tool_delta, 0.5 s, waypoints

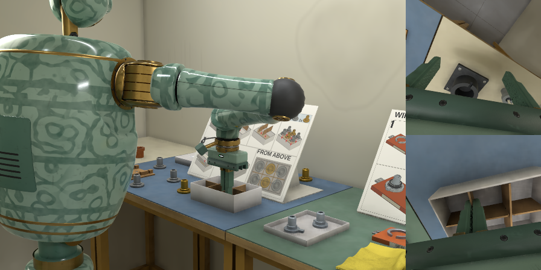R 66 431 1385, 0 100 0, -69 0 72, 2. L -447 375 1825, 1 100 -1, -86 1 50, 110. Base. Camera 471, 0 19 98, 100 0 0

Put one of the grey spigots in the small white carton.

R500500495500500500524 L500500500 B500500500
